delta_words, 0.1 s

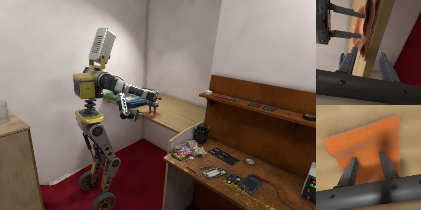R -14 652 1681, 1 100 0, 74 0 -67, 44. L -112 662 1628, 67 26 69, -18 97 -18, 44. Base. Camera 1492, 2 32 95, 100 -6 0

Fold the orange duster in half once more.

R left 10 down 1 near 9 cw 2 L right 0 B500500500
